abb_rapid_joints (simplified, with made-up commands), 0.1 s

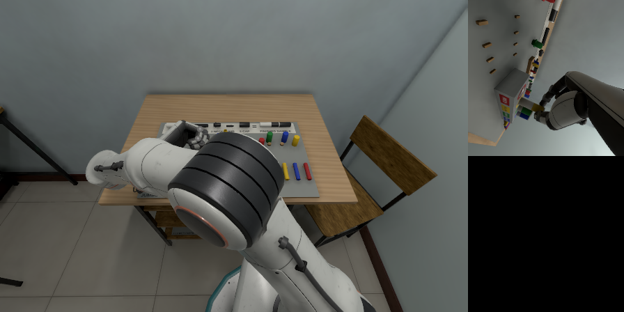R joints -74 32 96 -113 128 5, 402 338 944, 21 -95 -23, 98 21 3, 0, tips 32 49 178, 31 85 179, 8 51 103, -13 47 96, -28 48 88. Torso joints 374. Camera 14 178 1435, 61 16 -78, 26 -97 0
MoveAbsJ [-74.0,31.9,95.7,-113.4,128.2,5.4], v10, fine, tool0;
g_MoveTo 0.0;
Set_thumb [31.7,48.9,177.7];
Set_index [30.8,85.5,179.3];
Set_middle [8.1,51.0,102.8];
Set_ring [-13.1,47.0,96.1];
Set_little [-27.7,48.0,87.7];
Set_torso [373.7];

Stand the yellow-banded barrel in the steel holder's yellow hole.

MoveAbsJ [-74.0,33.3,96.2,-113.0,127.6,7.2], v80, fine, tool0;
Set_thumb [31.4,56.0,175.8];
Set_index [30.1,77.1,176.8];
Set_middle [8.1,50.9,102.7];
Set_ring [-13.5,46.7,94.6];
Set_little [-26.3,48.4,88.3];
